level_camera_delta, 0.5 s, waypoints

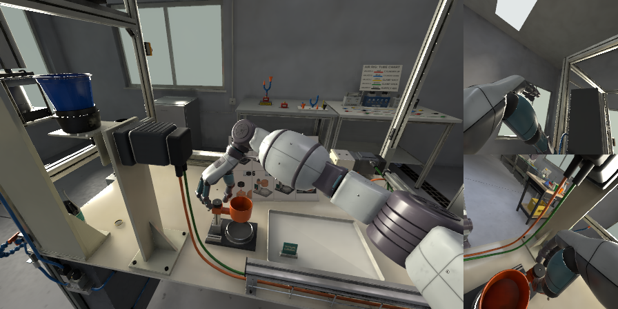R -50 448 527, -1 100 0, -93 -1 -37, 37, tips 21 29 153, 34 86 154, 9 87 155. L -583 -169 168, -10 25 96, 67 73 -12, 119, tips 21 14 152, 30 -130 154, 6 -130 154. Base. Head 10 27. Camera 600, 0 45 89, 100 0 0

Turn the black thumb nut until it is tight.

R500500500500500500489t500506500i499494500m500491499 Lt500500500i500500500m500500500 B500500500
